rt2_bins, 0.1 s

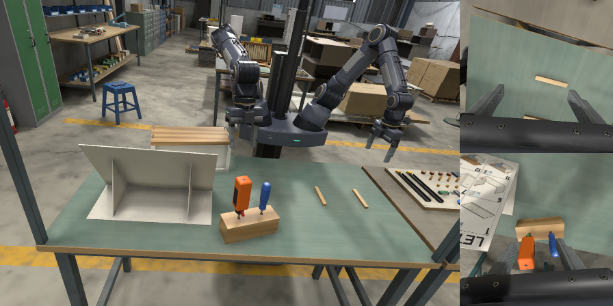R 595 -269 286, 20 7 -98, -34 94 0, 64. L 407 329 202, 0 0 -100, 98 19 0, 104. Base. Camera 1359 -373 682, -87 7 -49, 2 99 11

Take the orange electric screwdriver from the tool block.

0 129 128 127 128 128 128 106 129 128 127 128 128 128 15 147 128 128
